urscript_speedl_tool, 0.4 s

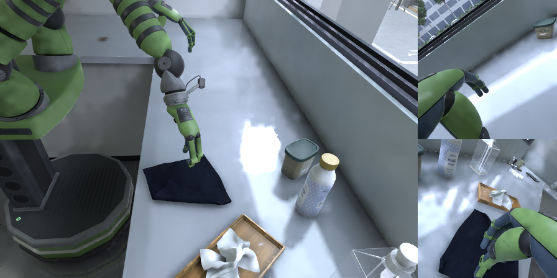R -30 523 555, -1 100 2, 40 2 -92, 34, tips 15 16 147, 23 66 144, 6 66 143. L -118 365 942, 0 100 0, -100 0 -9, 118, tips 15 27 141, 23 -110 144, 6 -110 144. Camera 587, 4 64 77, 100 -6 0

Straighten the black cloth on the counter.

speedl(in_tool([-0.123, 0.080, -0.001, 0.00, 0.00, 0.21]), a=5) # right
rq_move(180) # right
set_thumb([0.000, 0.000, 0.000]) # right
set_index([0.000, 0.000, 0.000]) # right
set_middle([0.000, 0.000, 0.000]) # right
speedl(in_tool([0.000, 0.000, 0.000, 0.00, 0.00, 0.00]), a=5) # left
rq_move(0) # left
set_thumb([0.000, 0.000, 0.000]) # left
set_index([0.000, 0.000, 0.000]) # left
set_middle([0.000, 0.000, 0.000]) # left
